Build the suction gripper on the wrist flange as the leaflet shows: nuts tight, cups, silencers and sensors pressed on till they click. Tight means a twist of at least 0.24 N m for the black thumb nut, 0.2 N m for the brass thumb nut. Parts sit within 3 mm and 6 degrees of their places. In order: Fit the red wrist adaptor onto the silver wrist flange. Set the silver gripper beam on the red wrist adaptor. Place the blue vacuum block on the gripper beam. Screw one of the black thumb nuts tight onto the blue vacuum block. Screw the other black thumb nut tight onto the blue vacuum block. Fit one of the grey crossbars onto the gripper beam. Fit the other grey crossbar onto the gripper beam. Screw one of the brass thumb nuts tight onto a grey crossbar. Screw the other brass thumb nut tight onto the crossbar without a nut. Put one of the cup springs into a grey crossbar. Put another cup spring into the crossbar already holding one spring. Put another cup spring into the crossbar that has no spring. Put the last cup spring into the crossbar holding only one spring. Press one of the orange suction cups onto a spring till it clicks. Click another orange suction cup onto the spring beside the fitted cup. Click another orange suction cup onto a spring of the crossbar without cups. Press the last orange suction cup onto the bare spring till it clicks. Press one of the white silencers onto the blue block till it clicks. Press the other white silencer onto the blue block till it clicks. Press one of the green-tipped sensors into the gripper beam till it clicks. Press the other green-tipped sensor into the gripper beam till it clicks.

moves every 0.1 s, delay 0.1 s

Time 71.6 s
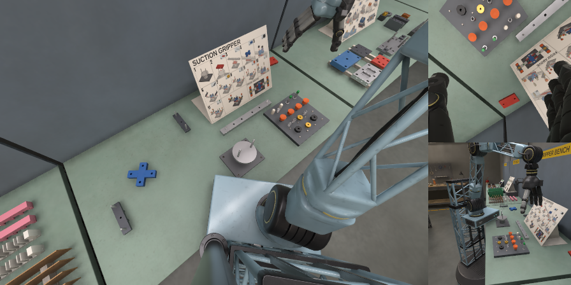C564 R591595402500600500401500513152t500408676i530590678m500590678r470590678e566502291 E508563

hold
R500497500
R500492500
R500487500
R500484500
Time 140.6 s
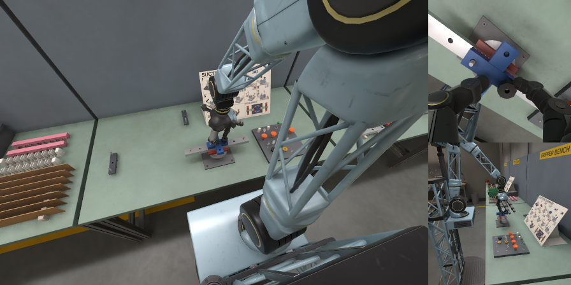C554 R508650363500600501563499577036t500472675i530625657m500532679r470625657e535499284 E483554

R520499496m500494499
R522500519m500492499
R504501522m500497500
R482501507m500500501
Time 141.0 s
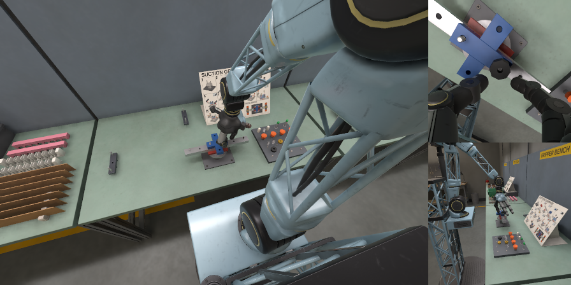C554 R517650362499600501564500577033t500470676i530625657m500527678r470625657e537499282 E483554

R479499501t500503499m500501500
Rt500503499m500501500
hold
hold
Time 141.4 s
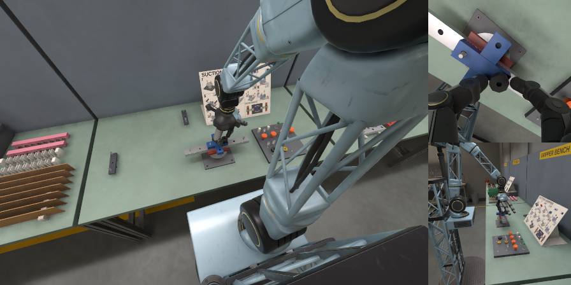C554 R511650364500600500564500577033t500470676i530625657m500527678r470625657e535499284 E483554

R502500502500501500500
R503501507
R500501516500501500500
R493500522
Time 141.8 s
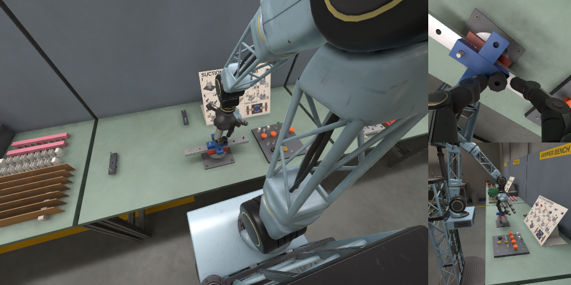C554 R512650365500600500564500577035t500469676i530625657m500527678r470625657e535499286 E483554

R482500505
R477500482t500507499
R494500475t500503499
R515500485t500501500
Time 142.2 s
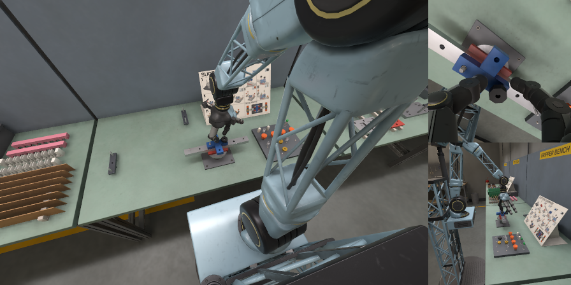C554 R506650366500600500565500576034t500470676i530625657m500527678r470625657e533500287 E483554

R522501483
R518500478m500495499
R520500496m500493498
R523500520m500492498
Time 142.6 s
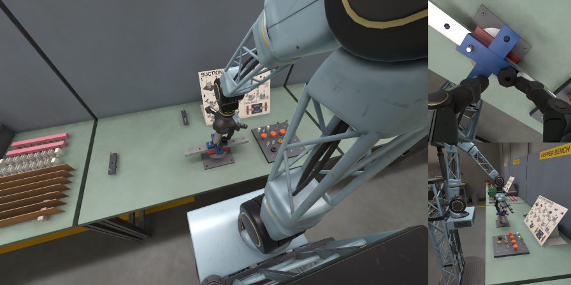C554 R512650359500600501565499576038t500471676i530625657m500533679r470625657e537499280 E483554

R507500524m500497499
R485500514m500501500
R478500518
R484501525
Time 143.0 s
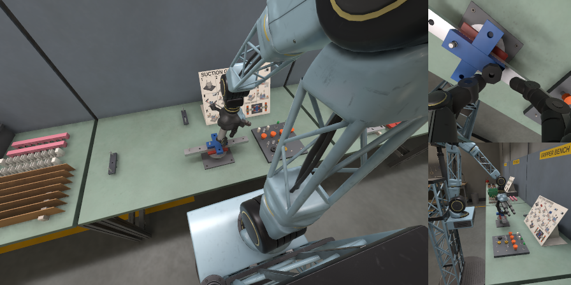C554 R514650365500600500564500576036t500467677i530625657m500526677r470625657e535499286 E483554

R490500515t500506498
R491499499t500508498
R490499488t500507498
R489500487t500502500
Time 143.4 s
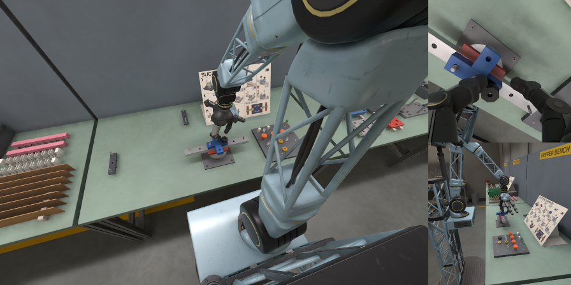C554 R509650369500600500565500576034t500470676i530625657m500527678r470625657e533500290 E483554

R489500487t500499500
R491500488
R506500490
R520500492
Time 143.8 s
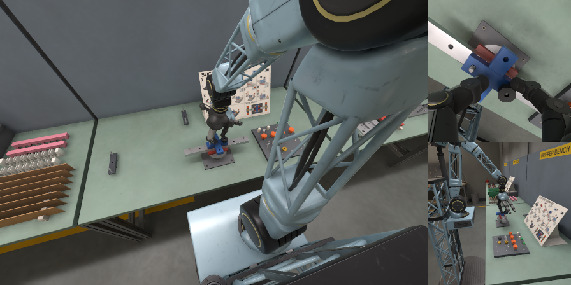C554 R505650364500600501565499576033t500472675i530625657m500528678r470625657e533500286 E483554

R523501483m500498500
R518500478m500495500
R520500496m500493499
R523500519m500492499
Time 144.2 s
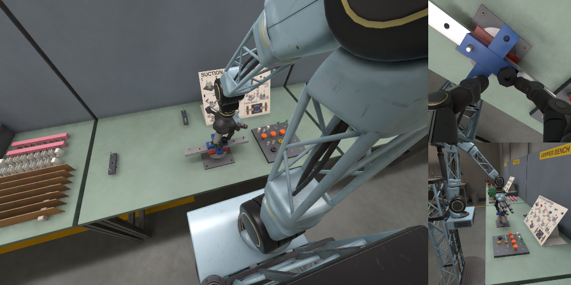C554 R512650359500600501565500576038t500471675i530625657m500532679r470625657e537499280 E483554

R507501524m500497499
R485500514m500501500
R478499518t500503500
R484501525t500505499
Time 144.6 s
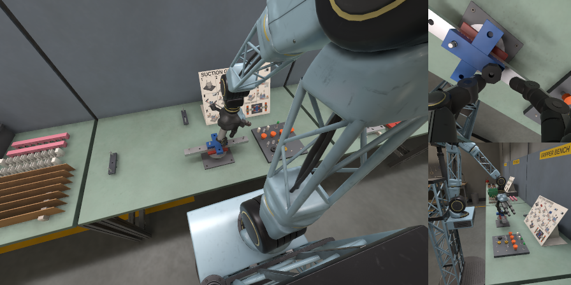C554 R514650365500600500564500576036t500466676i530625657m500526678r470625657e535499285 E483554

R490500516t500506499
R491500499t500509499
R489499488
R489500486t500503499
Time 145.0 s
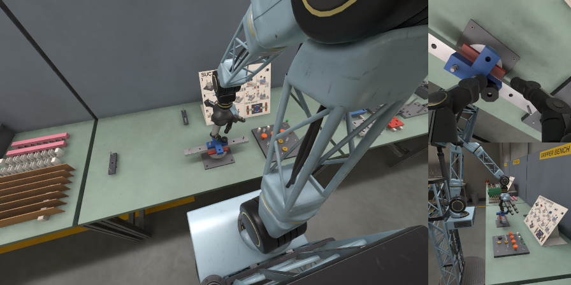C554 R509650369500600500565500576034t500470676i530625657m500527678r470625657e533500290 E483554

R489500487t500499500
R492500488t500498500
R506500491
R520500492
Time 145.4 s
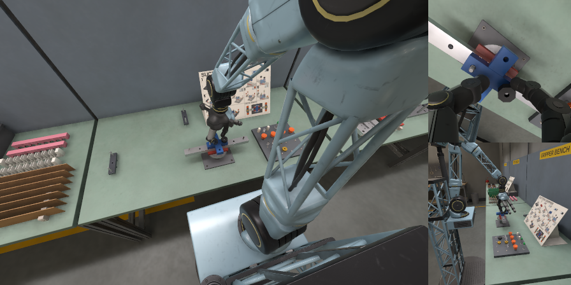C554 R505650364500600501565499576032t500472676i530625657m500528678r470625657e533500286 E483554

R522500483m500498500
R518500477m500495499
R520500496m500493499
R523500519m500492498
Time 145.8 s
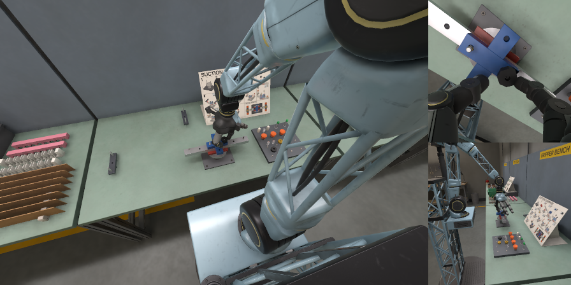C554 R512650359500600501565500576038t500471676i530625657m500533679r470625657e537499280 E483554

R507501525m500497499
R485500515m500501500
R478499518
R484501525t500505499
